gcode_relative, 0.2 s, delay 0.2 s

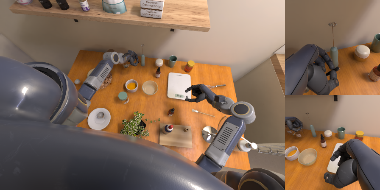R 408 -104 222, -15 64 -75, 97 24 1, 19, tips 15 23 124, 15 71 126, 6 43 74, -10 40 66, -21 39 59. L 576 260 124, 17 -52 -84, -96 -29 -1, 0, tips 18 -36 107, 20 -54 107, 6 -45 65, -10 -42 57, -21 -41 52. Base. Head 22 66. Camera 89 23 782, 38 15 -91, 38 -93 0

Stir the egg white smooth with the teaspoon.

T1 G91 G1 X0.0 Y0.0 Z0.0 A0.0 B0.0 C0.0 S19.4
T2 G91 G1 X-20.7 Y35.9 Z10.7 A-4.9 B-2.4 C3.8 S0.0
